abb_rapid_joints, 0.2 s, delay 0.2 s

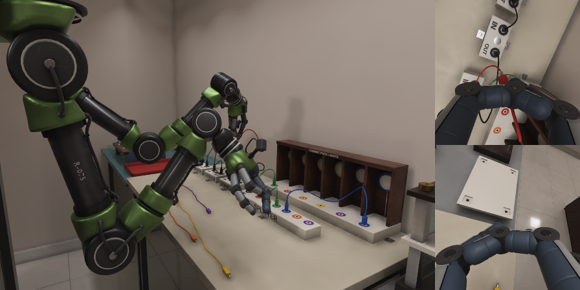R joints 0 6 136 148 102 -57, 445 -389 176, -9 -81 -57, -90 -17 39, 0, tips 0 -11 146, 12 -22 97, -12 24 147. L joints -16 44 91 146 87 17, 731 132 240, 21 23 -95, 92 27 27, 0, tips 0 9 144, 12 21 97, -12 -11 143. Torso joints 552. Base. Camera 83 -842 419, 48 86 -19, 87 -49 0
T_ROB_R: MoveAbsJ [-0.4,5.6,135.5,148.0,102.5,-57.1], vmax, fine, tool0;
T_ROB_R: g_MoveTo 0.0;
T_ROB_R: Set_thumb [0.0,-11.2,145.9];
T_ROB_R: Set_index [11.5,-21.7,97.2];
T_ROB_R: Set_middle [-11.5,24.4,146.6];
T_ROB_L: MoveAbsJ [-16.5,44.5,90.6,146.5,87.1,17.3], vmax, fine, tool0;
T_ROB_L: g_MoveTo 0.0;
T_ROB_L: Set_thumb [0.0,9.0,144.2];
T_ROB_L: Set_index [11.5,21.5,97.3];
T_ROB_L: Set_middle [-11.5,-11.0,143.4];
Set_torso [551.8];
Set_base [0.0,0.0,0.0];

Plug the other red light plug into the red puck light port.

T_ROB_R: g_MoveTo 0.3;
T_ROB_R: Set_thumb [0.0,-11.6,146.2];
T_ROB_R: Set_index [11.5,-22.0,97.3];
T_ROB_R: Set_middle [-11.5,24.9,146.2];
T_ROB_L: MoveAbsJ [-19.2,48.3,79.3,151.3,71.6,41.4], vmax, fine, tool0;
T_ROB_L: Set_thumb [0.0,-6.1,136.8];
T_ROB_L: Set_index [11.5,21.7,97.8];
T_ROB_L: Set_middle [-11.5,12.0,130.4];
Set_base [0.0,-0.1,0.0];
